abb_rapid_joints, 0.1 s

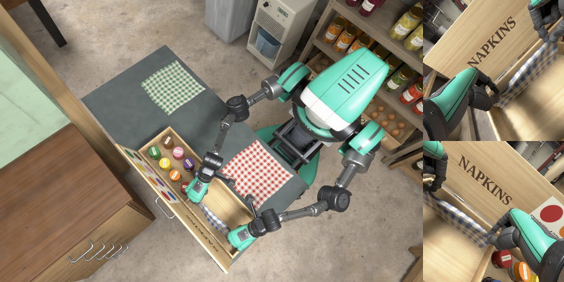R joints 104 15 -54 51 53 -72 20, 785 -96 120, 8 11 -99, 98 17 10, 0, tips 15 37 124, 17 52 125, 7 45 62, -10 43 56, -22 42 51. L joints 104 15 -54 51 53 -72 15, 783 97 118, 9 -3 -100, -96 25 -10, 0, tips 15 -37 123, 20 -51 124, 7 -45 62, -10 -43 56, -22 -42 51. Torso joints 112. Base. Camera 915 39 1264, -29 -24 -93, -73 68 5
T_ROB_R: MoveAbsJ [103.6,14.9,-53.6,50.9,53.2,-71.5,20.2], vmax, fine, tool0;
T_ROB_R: g_MoveTo 0.0;
T_ROB_R: Set_thumb [14.6,37.0,124.2];
T_ROB_R: Set_index [16.6,51.6,125.1];
T_ROB_R: Set_middle [6.5,44.7,62.1];
T_ROB_R: Set_ring [-9.6,42.8,56.0];
T_ROB_R: Set_little [-22.0,42.0,51.2];
T_ROB_L: MoveAbsJ [103.7,14.7,-54.2,51.3,52.9,-71.9,14.6], vmax, fine, tool0;
T_ROB_L: g_MoveTo 0.0;
T_ROB_L: Set_thumb [14.7,-37.4,122.8];
T_ROB_L: Set_index [20.3,-50.8,124.0];
T_ROB_L: Set_middle [6.6,-44.7,62.4];
T_ROB_L: Set_ring [-9.8,-42.7,55.7];
T_ROB_L: Set_little [-21.8,-41.6,50.8];
Set_torso [111.8];
Set_base [0.0,0.0,0.0];

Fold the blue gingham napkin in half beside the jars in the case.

T_ROB_R: MoveAbsJ [102.9,15.8,-53.5,52.9,53.1,-72.2,21.0], vmax, fine, tool0;
T_ROB_R: Set_thumb [15.8,45.7,121.7];
T_ROB_R: Set_index [17.6,44.6,122.7];
T_ROB_R: Set_middle [6.5,44.7,62.0];
T_ROB_R: Set_ring [-9.7,43.0,55.9];
T_ROB_R: Set_little [-21.4,41.1,51.4];
T_ROB_L: MoveAbsJ [103.1,15.5,-54.2,53.4,52.8,-72.8,15.5], vmax, fine, tool0;
T_ROB_L: Set_thumb [17.3,-52.5,116.9];
T_ROB_L: Set_index [19.7,-36.2,117.0];
T_ROB_L: Set_middle [6.6,-44.7,62.3];
T_ROB_L: Set_ring [-9.9,-42.9,55.4];
T_ROB_L: Set_little [-21.2,-40.9,51.5];
